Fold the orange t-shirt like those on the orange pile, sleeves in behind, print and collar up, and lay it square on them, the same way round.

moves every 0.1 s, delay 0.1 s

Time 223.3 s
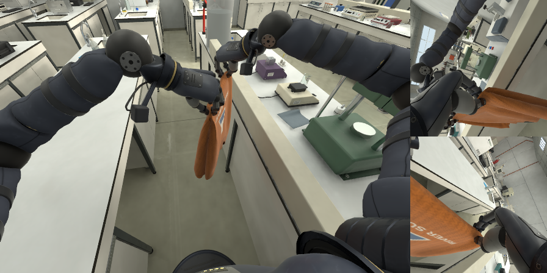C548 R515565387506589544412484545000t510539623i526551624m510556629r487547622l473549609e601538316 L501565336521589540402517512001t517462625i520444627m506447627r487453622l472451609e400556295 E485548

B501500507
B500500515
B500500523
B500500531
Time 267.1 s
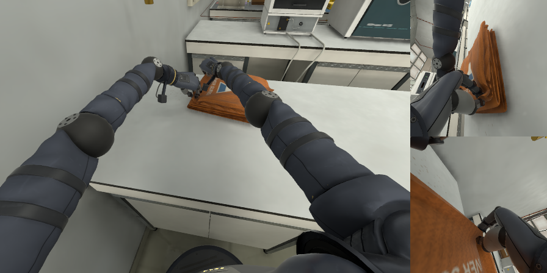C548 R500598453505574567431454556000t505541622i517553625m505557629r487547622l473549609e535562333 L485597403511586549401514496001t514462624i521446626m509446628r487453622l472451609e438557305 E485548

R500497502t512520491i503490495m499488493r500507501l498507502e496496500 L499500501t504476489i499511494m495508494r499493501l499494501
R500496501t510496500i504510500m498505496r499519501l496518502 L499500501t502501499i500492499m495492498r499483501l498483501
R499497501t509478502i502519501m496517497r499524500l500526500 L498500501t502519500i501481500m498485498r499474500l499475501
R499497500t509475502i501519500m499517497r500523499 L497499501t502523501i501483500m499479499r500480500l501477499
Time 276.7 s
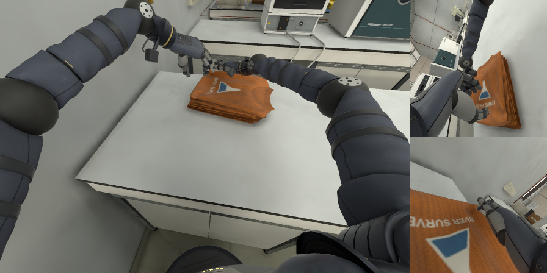C548 R522598436481592534454461580030t557603574i527644597m504654602r482645597l460623585e578552330 L490562385511592538401514495044t515483625i521424625m504424626r488424621l473422610e423538302 E485548

R484508505t498501500
R487508504500501501500t499500500
R490509502t501500500
R495512501t501500500
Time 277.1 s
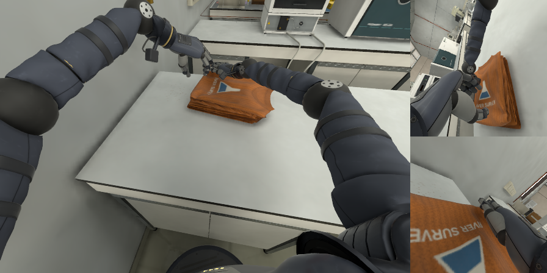C548 R515602438480592535456460580029t555604574i527644597m504654602r482645597l460623585e571555332 L490562385511592538401514495044t515483625i521424625m504424626r488424621l473422610e423538302 E485548

R498512501
R500511500
R500510499t501499500
R500509500
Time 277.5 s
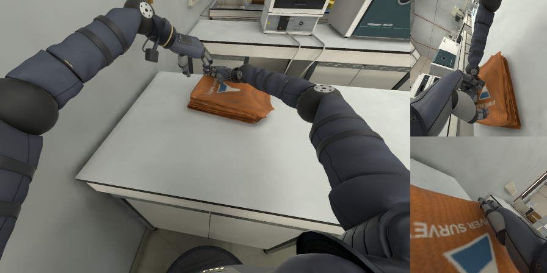C548 R514606439480591535456460580029t556604574i527644597m504654602r482645597l460623585e569558332 L490562385511592538401514495044t515483625i521424625m504424626r488424621l473422610e423538302 E485548

R499508500t499500500
R499507500t499500500
R500505500
R500504500
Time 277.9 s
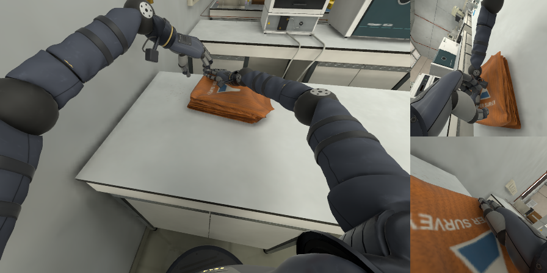C548 R514610439480591535456460580030t555604574i527644596m504654602r482645597l460623585e568560332 L490562385511592538401514495044t515483625i521424625m504424626r488424621l473422610e423538302 E485548

hold
hold
hold
hold
R501495499
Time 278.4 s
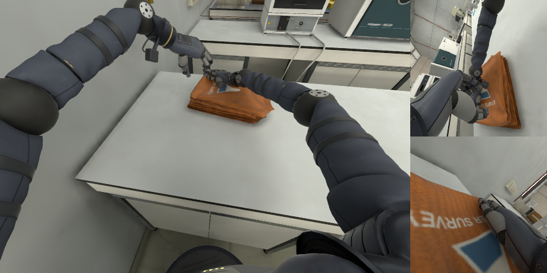C548 R514611439480591535456460580030t555604574i527644596m504654602r482645597l460623585e567561332 L490562385511592538401514495044t515483625i521424625m504424626r488424621l473422610e423538302 E485548

R501490499
R501487500
R501486500
R502486500
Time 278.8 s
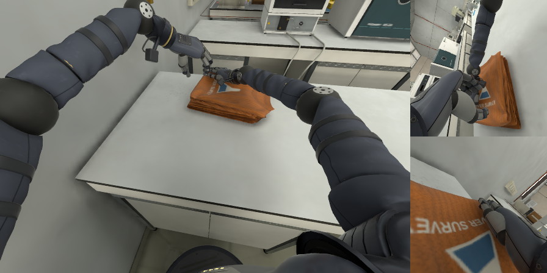C548 R514607439480591535456460580030t555604574i527644596m504654602r482645597l460623585e568559332 L490562385511592538401514495044t515483625i521424625m504424626r488424621l473422610e423538302 E485548

R504488499
R507489498e507489500
R511491497e511490498
R515493496
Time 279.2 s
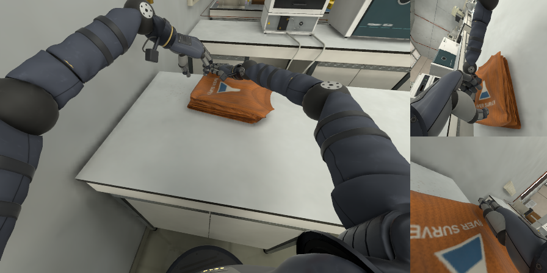C548 R516602438480591535456460580030t555604574i527644596m504654602r482645597l460623585e571555332 L490562385511592538401514495044t515483625i521424625m504424626r488424621l473422610e423538302 E485548

R519494494
R520495494
R520497494
R518499494
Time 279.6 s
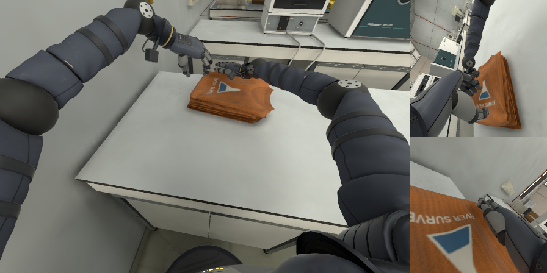C548 R525599436481591536456459580030t555604574i527644596m504654602r482645597l460623585e578553330 L490562385511592538401514495044t515483625i521424625m504424626r488424621l473422610e423538302 E485548

R517500495
R515502495
R514503495
R514504496
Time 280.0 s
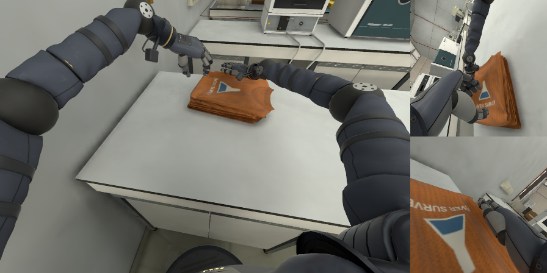C548 R532600434480591536456459580030t555604574i527644596m504654602r482645597l460623585e585553327 L490562385511592538401514495044t515483625i521424625m504424626r488424621l473422610e423538302 E485548

R513504496
R511504496
R508503497
R505502499
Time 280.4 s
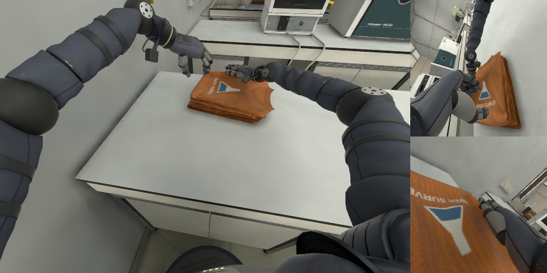C548 R537601432480591536456459580030t555604574i527644596m504654602r482645597l460623585e589555325 L490562385511592538401514495044t515483625i521424625m504424626r488424621l473422610e423538302 E485548

R502501499
hold
hold
R505496498 L501499498t500504500i500496500m500496500r500496500l500496500
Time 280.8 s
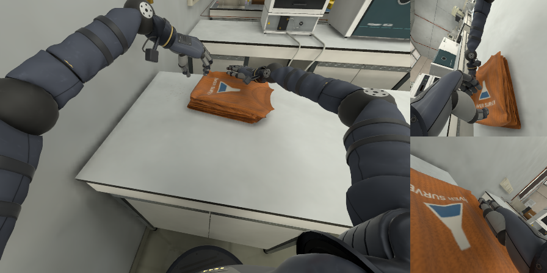C548 R538602432480591535456460580030t555604574i527644596m504654602r482645597l460623585e590555324 L490562385511592538401514495044t515483625i521424625m504424626r488424621l473422610e423538302 E485548

R510493495500499499500 L502498497t500512500i500488500m500488500r500487500l500488499
R514490492 L503498496t500520500i500480500m500481500r500481501l500482496
R516490491499499499500 L503498495t500524499i500476499m500477500r500477500l500480493
R518489490499498498500 L503498494t500519498i500482498m500481499
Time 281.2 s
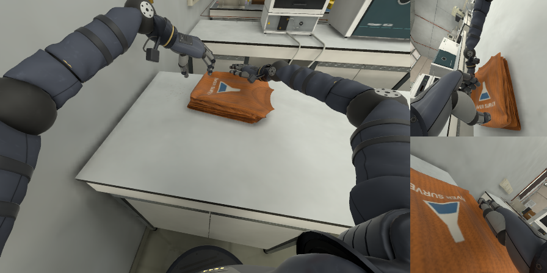C548 R543599430481592535455460580030t555604574i527644596m504654602r482645597l460623585e594554322 L491562384511592538401514495074t515497625i521408626m504409626r488408622l473407607e422537302 E485548

R518488490499498498500e515491490 L503497494r500491499l499492496
R520488489499498498500 L503497495r500495500
R522488488499498498500 L503497494i500499500
R523488487499498498500 L504498494r500498500e497496499
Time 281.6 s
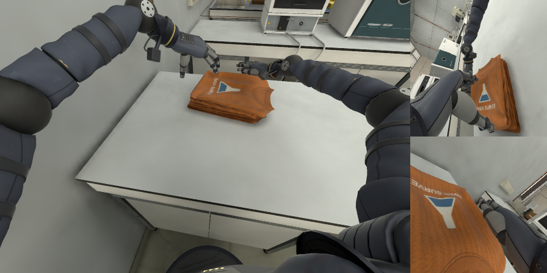C548 R550595426483593534452462579030t555604574i527644596m504654602r482645597l460623585e600551318 L492561382511592538401514495096t515512623i521395624m504394625r488395622l472396602e421537301 E485548

R524488487499498498500 L504498494e497493498
R525489487499498498500 L504497494e497496498
R525491486499498498500 L503496494e497497498
R526491486499497498500 L503497494e497498499
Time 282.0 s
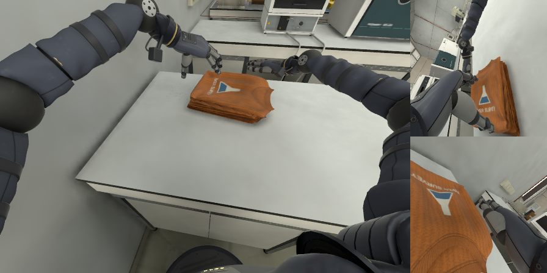C548 R562589420485593532448465578030t555604574i527644596m504654602r482645597l460623585e607550312 L494560379511592538401514495096t515512623i521394624m504394625r488393622l472396602e419535300 E485548

R527492485499496497500 L503497494
R527492485499496496500 L504498494
R527493485500497496500 L504497494500500499500
R528492485500497497500 L504497494
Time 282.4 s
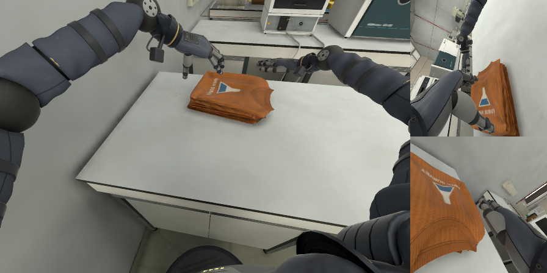C548 R574586413488594531442468575030t555604574i527644596m504654602r482645597l460623585e613550306 L496559376511592538401514495096t515512623i521394624m504394625r488393622l472396602e418534300 E485548

R528492485499496497500 L503497495
R528493485499496496500 L503497495
R527494485500497496500 L503498495
R526495485500497497500 L503498495
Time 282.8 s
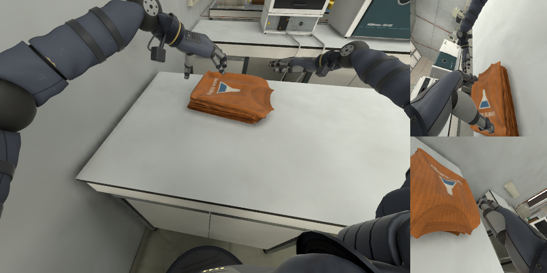C548 R586583407492595530437472572030t555604574i527644596m504654602r482645597l460623585e618550300 L497558374512592538401515495096t515512623i521394624m504394625r488393622l472396602e417534300 E485548

R526495486500497497500 L503497495
R525495487499497497500 L502497496500499499500
R524496487499497497500 L502498497
R522497487500497497500 L502498497
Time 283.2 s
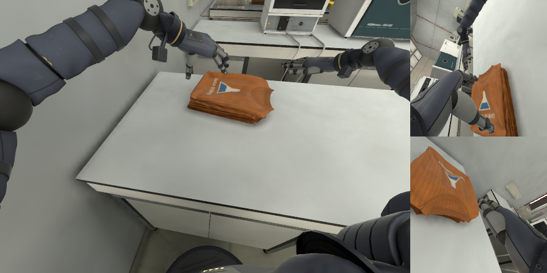C548 R597581401494595530432475569030t555604574i527644596m504654602r482645597l460623585e622550294 L498557372512592538401515494096t515512623i521394624m504394625r488393622l472396602e416533299 E485548

R522497488500497497500 L502498497
R520498489500498498500 L502498497
R519499490500498498500 L502499497
R516499491499498498500 L501499498
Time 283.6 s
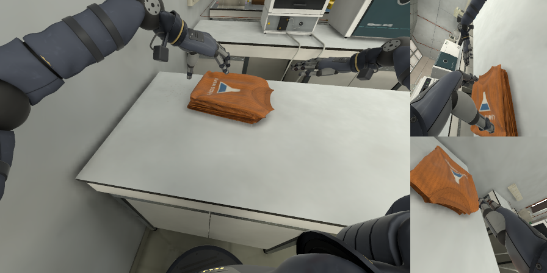C548 R607580396497595530429477566030t555604574i527644596m504654602r482645597l460623585e624550290 L500556371512592538401515494096t515512623i521394624m504394625r488393622l472396602e416532299 E485548

R513499492499498498500 L501499498
R508500495
hold
R500500500
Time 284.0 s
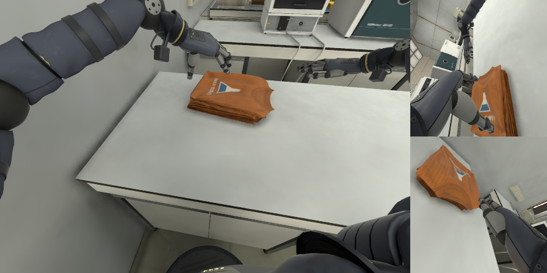C548 R611580393498596529427479565030t555604574i527644596m504654602r482645597l460623585e625550288 L500556371512592538401515494096t515512623i521394624m504394625r488393622l472396602e416532299 E485548

hold
hold
hold
hold
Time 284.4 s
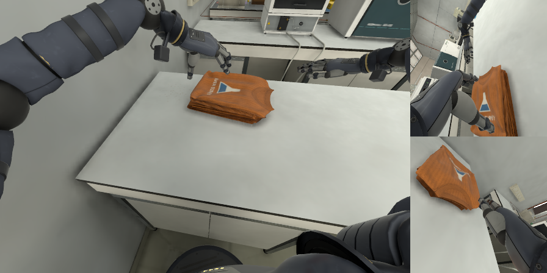C548 R611580393498596529427479565030t555604574i527644596m504654602r482645597l460623585e625550288 L500556371512592538401515494096t515512623i521394624m504394625r488393622l472396602e416532299 E485548

hold
hold
hold
